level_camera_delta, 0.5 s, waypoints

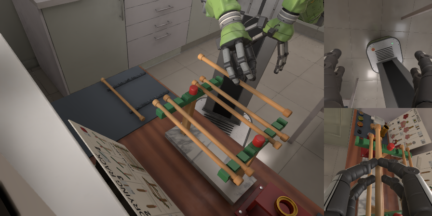R 245 355 467, 24 59 -77, -69 -46 -56, 0, tips 18 -7 146, 18 7 146, -18 13 146, -18 -12 147. L 402 439 703, -14 99 1, -67 -10 74, 126, tips 18 74 147, 18 -74 147, -18 -74 147, -18 74 147. Base. Camera 652, 4 72 69, 100 -5 0

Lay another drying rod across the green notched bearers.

R543548495499500501501t500501499i500497499m500495498r500506498 L500500500500500500500 B500500500
